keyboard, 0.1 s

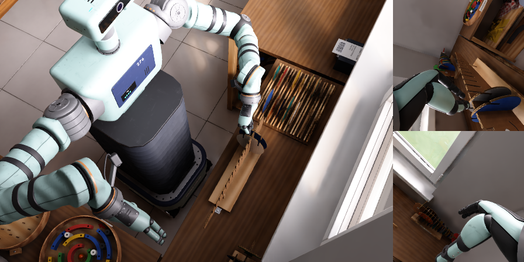R -168 813 141, 0 100 0, 82 0 -58, 81, tips 13 -10 103, 18 89 104, 3 90 105. L 106 1151 510, 29 94 -18, 41 4 91, 3, tips 13 -27 105, 14 -48 107, 5 -37 58. Base. Camera 2091, -6 91 41, 100 7 0

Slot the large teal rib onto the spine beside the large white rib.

L> d7 w5 q4 z4 thumb 0 -1 0 index 0 2 -1 middle 0 0 1
